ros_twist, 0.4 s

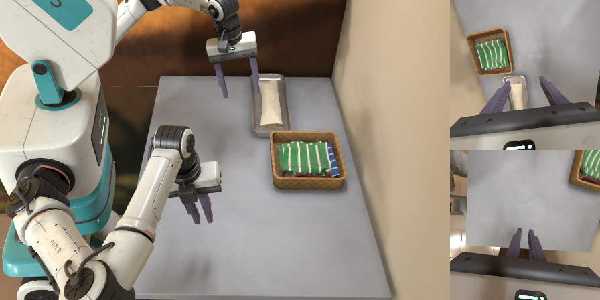R 373 -202 141, 18 8 -98, 98 -10 17, 19. L 510 185 207, 19 -2 -98, -98 11 -19, 80. Base. Camera 357 -829 938, 8 72 -68, 99 -10 0

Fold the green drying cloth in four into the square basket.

right_twist: {linear: {x: 0.000, y: 0.000, z: 0.000}, angular: {x: 0.00, y: 0.00, z: 0.00}}
right_gripper: {position: 0.019}
left_twist: {linear: {x: -0.027, y: 0.007, z: 0.009}, angular: {x: 0.00, y: 0.04, z: 0.00}}
left_gripper: {position: 0.080}
cmd_vel: {linear: {x: 0.000, y: 0.000}, angular: {z: 0.000}}
